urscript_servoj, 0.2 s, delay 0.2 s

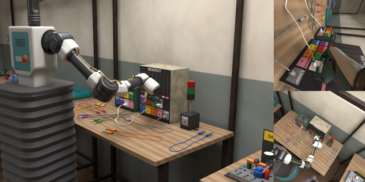R joints 1 51 96 85 -41 -105, 523 -427 977, 77 -20 -61, 25 97 0, 12, tips 18 28 106, 17 66 108, 6 43 75, -10 40 67, -22 39 62. Torso joints 457. Base. Camera -1028 -1399 1435, 79 57 -21, 59 -81 0
servoj([0.0167, 0.8844, 1.6690, 1.4767, -0.7193, -1.8268])
rq_move(223)
set_thumb([0.018, 0.028, 0.106])
set_index([0.017, 0.066, 0.108])
set_middle([0.006, 0.043, 0.075])
set_ring([-0.010, 0.040, 0.067])
set_little([-0.022, 0.039, 0.062])
set_torso([0.457])
set_base([0.000, 0.000, 0.0000])

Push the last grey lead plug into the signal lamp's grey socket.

servoj([-0.2234, 1.0651, 1.9386, 1.2192, -0.5577, -1.2888])
set_thumb([0.018, 0.027, 0.106])
set_index([0.017, 0.067, 0.108])
set_middle([0.006, 0.044, 0.075])
set_little([-0.021, 0.039, 0.060])
set_base([0.000, 0.000, -0.0002])
